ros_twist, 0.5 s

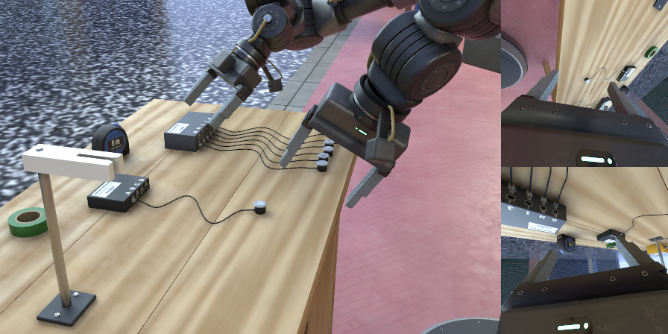R 592 -382 102, 72 -6 -69, 0 100 -9, 110. L 608 37 138, 22 -47 -85, 65 -58 49, 92. Camera 1010 584 467, -43 -80 -42, -88 48 -1

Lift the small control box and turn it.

right_twist: {linear: {x: 0.178, y: 0.116, z: -0.037}, angular: {x: 0.08, y: 0.17, z: -0.67}}
right_gripper: {position: 0.110}
left_twist: {linear: {x: -0.005, y: -0.015, z: -0.059}, angular: {x: 0.08, y: -1.09, z: -1.06}}
left_gripper: {position: 0.092}
